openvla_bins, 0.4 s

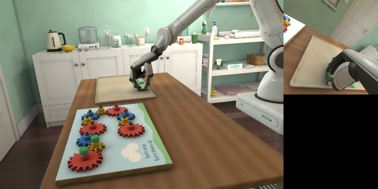R 2 -39 1141, 5 95 31, -98 -1 20, 16, tips 21 46 176, 34 83 178, 9 84 178, -14 57 93, -31 56 84. Base. Camera 348, -5 -95 -31

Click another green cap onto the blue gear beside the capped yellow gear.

127 122 126 128 128 128 0 128 131 127 128 126 127 128 125 127 128 128 124 128 129 125 128 128 128
